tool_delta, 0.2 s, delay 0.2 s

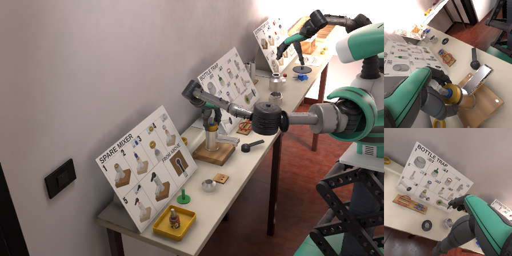R 410 749 1823, 0 100 0, -78 0 62, 96, tips 15 -12 123, 21 106 124, 4 106 125, -13 107 122, -28 104 102. L 49 927 1578, -1 100 0, -65 -1 -76, 46, tips 16 -17 125, 24 -78 126, 6 -77 126, -10 -43 56, -22 -41 51. Camera 1071, -2 51 86, 100 3 0

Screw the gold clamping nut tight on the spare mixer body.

R501498499500500500500 L502502499501501400509t500504500i500495500m500494500r500502506l501503504
